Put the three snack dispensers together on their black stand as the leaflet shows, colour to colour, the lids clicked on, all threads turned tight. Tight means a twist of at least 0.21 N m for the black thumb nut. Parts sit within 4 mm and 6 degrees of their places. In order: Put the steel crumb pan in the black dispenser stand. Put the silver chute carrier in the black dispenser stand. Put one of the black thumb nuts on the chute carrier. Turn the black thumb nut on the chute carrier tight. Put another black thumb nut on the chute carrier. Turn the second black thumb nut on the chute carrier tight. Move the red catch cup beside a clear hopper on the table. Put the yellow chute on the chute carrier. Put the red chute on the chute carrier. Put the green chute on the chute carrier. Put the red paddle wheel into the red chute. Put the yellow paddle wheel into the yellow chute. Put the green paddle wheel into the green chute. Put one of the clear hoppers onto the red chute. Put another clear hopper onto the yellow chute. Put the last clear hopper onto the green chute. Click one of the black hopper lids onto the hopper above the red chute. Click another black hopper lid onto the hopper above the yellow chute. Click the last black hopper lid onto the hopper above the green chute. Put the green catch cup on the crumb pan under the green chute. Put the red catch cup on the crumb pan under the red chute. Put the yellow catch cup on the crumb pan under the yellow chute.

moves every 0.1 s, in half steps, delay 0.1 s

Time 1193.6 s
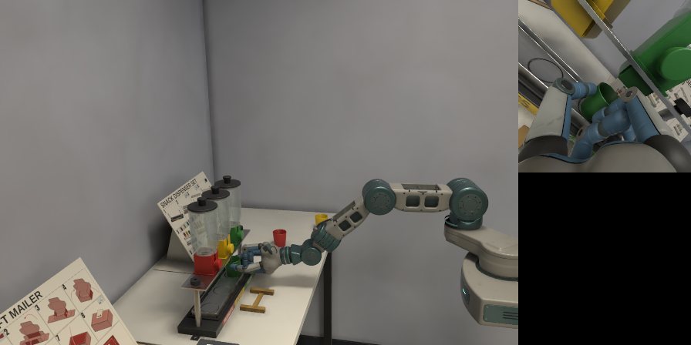C516 R475696644403519516516500599047t500468658i489500622m500534660r524500596e590634628

hold
Rt500494499m500504500
Rt500496498
Rt500496498m500503499
Rt500493500m500503499
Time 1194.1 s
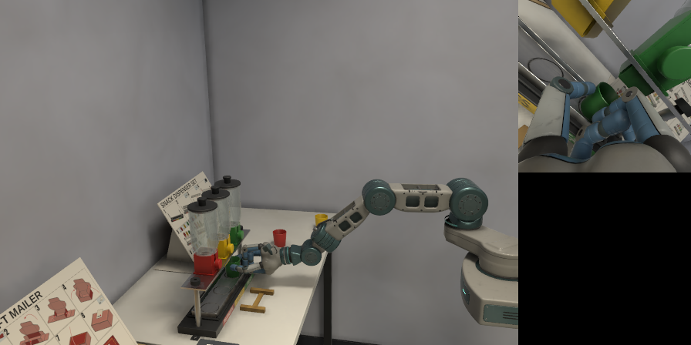C516 R475696644403519516516500599054t500464656i489500622m500537660r524500596e590634628

Rt500490501m500503499
Rt500490501m500503499
Rt500494501m500503499
Rm500503499
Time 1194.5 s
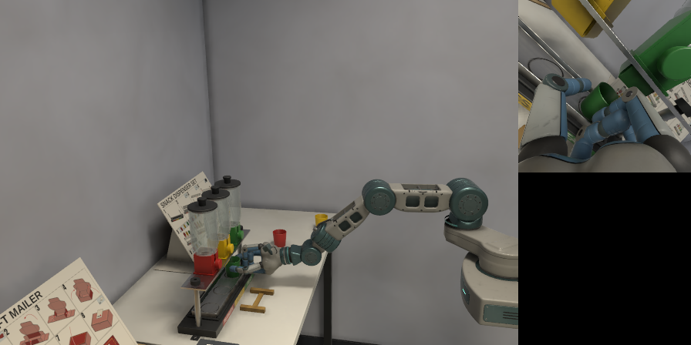C516 R474696644403519516516500599066t500455657i489500622m500540659r524500596e590634628

Rm500503499
Rm500503499
Rm500504499
Rm500504500
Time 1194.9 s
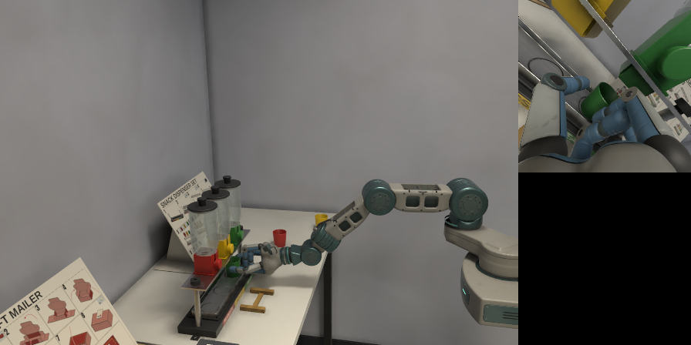C516 R474696644403519516516500599072t500453658i489500622m500543658r524500596e590634628

Rm500503500
R506498500
R512498498
R516498499
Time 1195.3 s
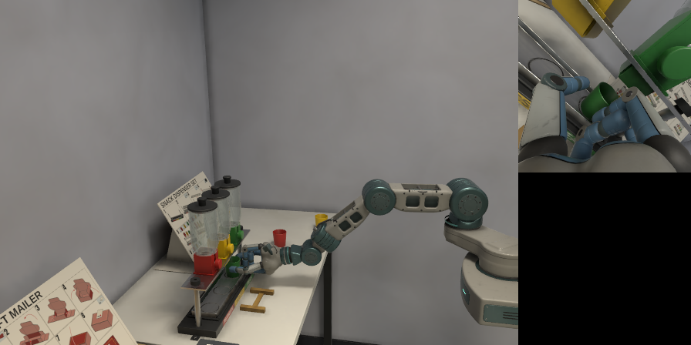C516 R475695644403519516516500599075t500453658i489500622m500547658r524500596e591633628

R520498496
R532496494
R548490492
R564486489
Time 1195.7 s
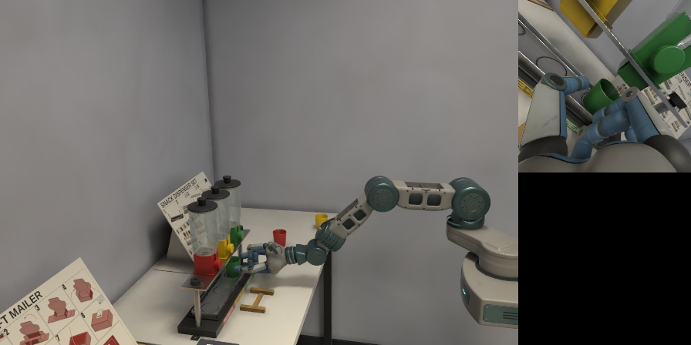C516 R480695644403519516516500599076t500453658i489500622m500547658r524500596e593631628

R574480488
R573478491e549460494
R563478498e543468496
R551480521500504500500
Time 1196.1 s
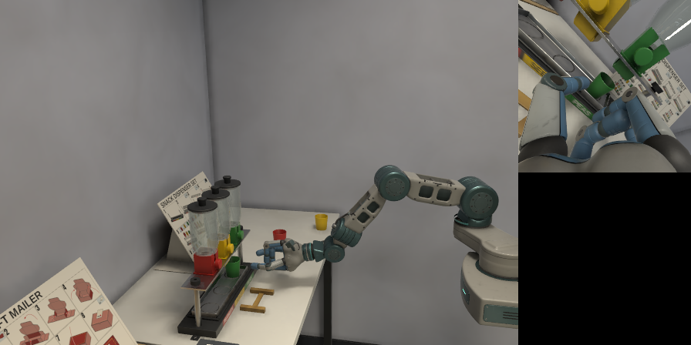C516 R495691641403519516516500599076t500453658i489500622m500547658r524500596e602622626

R540484546500504500500
R534484571500504500500
R530486591500504500500
R523486600500504500500
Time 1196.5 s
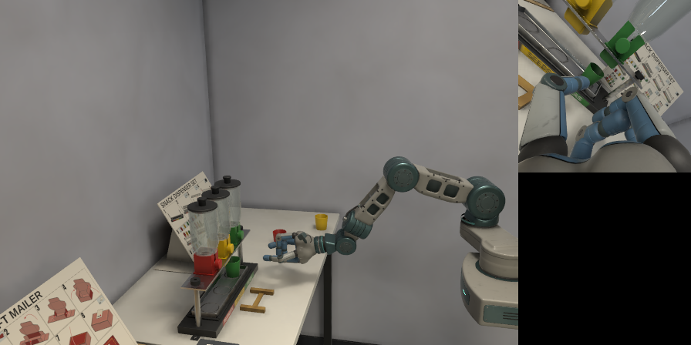C516 R504687650404519519519500598076t500453658i489500622m500547658r524500596e608616632

R520490603
R518490604500502500500
R518494606500502500500
R516494604500502500500e534528565
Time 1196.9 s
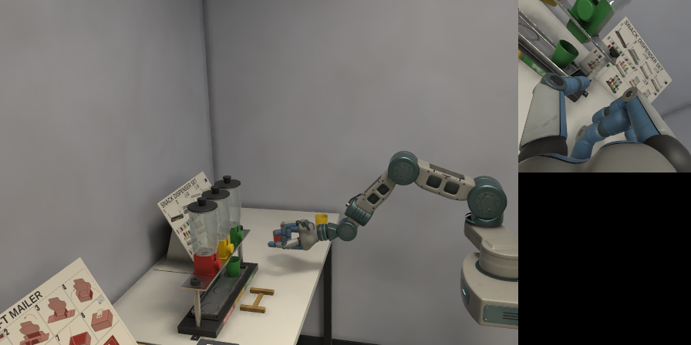C516 R509685675404519522522500597076t500453658i489500622m500547658r524500596e616617650

R514496605500502500500e536532558
R516498606500502500500
R516502604500502500500
R515506601500502500500
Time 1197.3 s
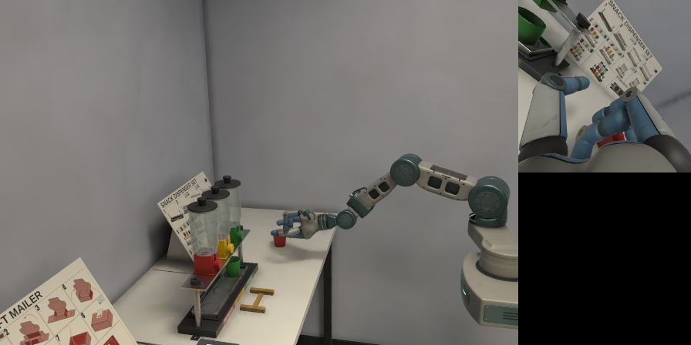C516 R512684695405519524524500597076t500453658i489500622m500547658r524500596e621622659

R516512592500502500500
R516520573500502500500
R513526552
R507532527500502500500
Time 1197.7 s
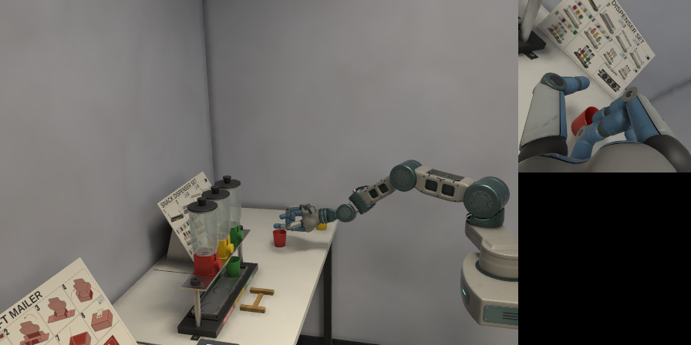C516 R515687714405519525526500597076t500453658i489500622m500547658r524500596e624631669

R501532510
R498520501
hold
R503500501
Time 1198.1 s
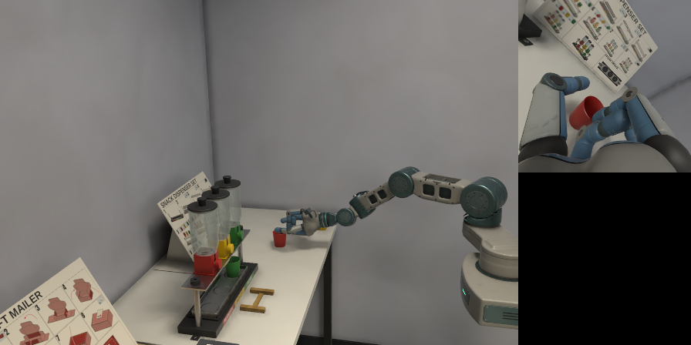C516 R516693718405519526526500596076t500453658i489500622m500547658r524500596e624637671

hold
R500502500
R504512501
R509524501
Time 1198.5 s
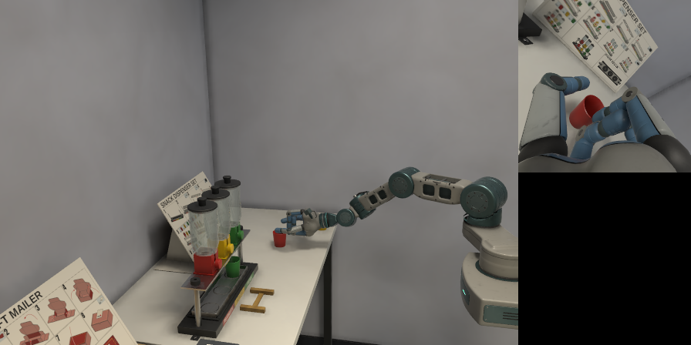C516 R516693718405519526526500596076t500453658i489500622m500547658r524500596e624637671

R507532502
R502536499e502538499
R500532500
R502526499
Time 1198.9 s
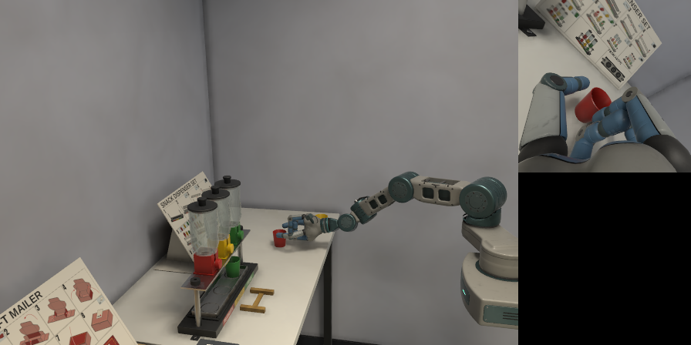C516 R517700718405519526526500596076t500453658i489500622m500547658r524500596e624644672

hold
R499506498
hold
R500500500
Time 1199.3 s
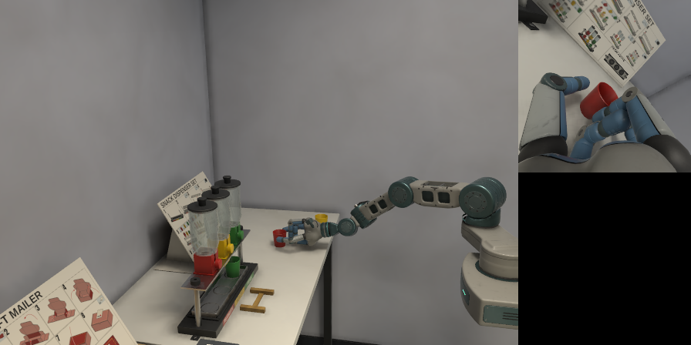C516 R517702718405519526526500596076t500453658i489500622m500547658r524500596e624646672

Rt500508500m500495500
Rt500507500m500497501
Rt500507500m500497501
Rt500507500m500497501
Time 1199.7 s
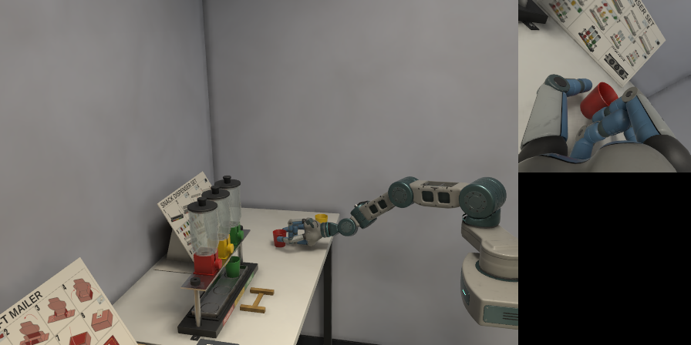C516 R517702718405519526526500596066t500460658i489500622m500544658r524500596e624646672

Rt500507500m500497501
Rt500506499m500496500
Rt500503500m500496500
Rm500495500
